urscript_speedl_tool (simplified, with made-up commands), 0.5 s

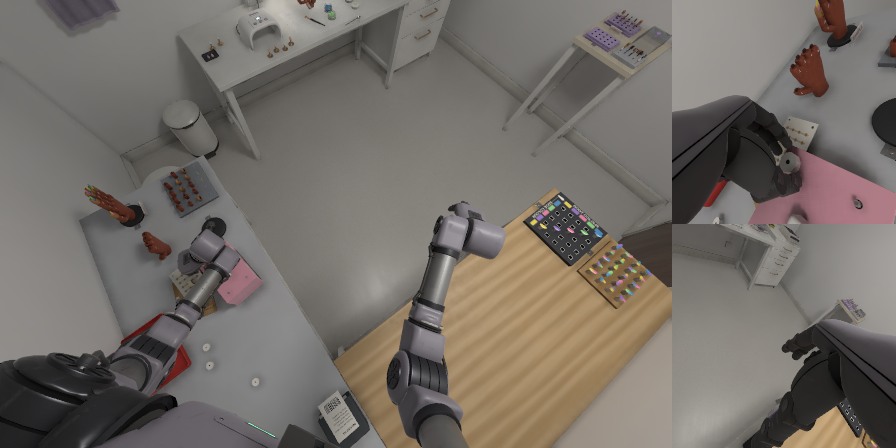R 337 737 279, 0 100 0, 38 0 93, 96, tips 15 -12 123, 26 105 124, 5 106 125, -16 106 122, -40 102 103. L -468 916 214, 0 100 0, 99 0 16, 32, tips 15 -24 124, 23 -70 125, 5 -70 125, -11 -40 66, -27 -38 60. Base. Camera 1052, 0 93 36, 100 0 0

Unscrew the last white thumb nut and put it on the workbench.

right: speedl(in_tool([0.000, 0.000, 0.000, 0.00, 0.00, 0.00]), a=5)
right: rq_move(0)
right: set_thumb([0.000, 0.000, 0.000])
right: set_index([0.000, 0.000, 0.000])
right: set_middle([0.000, 0.000, 0.000])
right: set_ring([0.000, 0.000, 0.000])
right: set_little([0.000, 0.000, 0.000])
left: speedl(in_tool([0.000, 0.000, 0.000, 0.00, 0.00, 0.00]), a=5)
left: rq_move(201)
left: set_thumb([0.000, -0.002, 0.000])
left: set_index([-0.001, 0.011, 0.000])
left: set_middle([0.000, 0.017, 0.000])
left: set_ring([0.000, 0.000, 0.000])
left: set_little([0.000, 0.000, 0.000])
set_base([0.000, 0.000, 0.000])
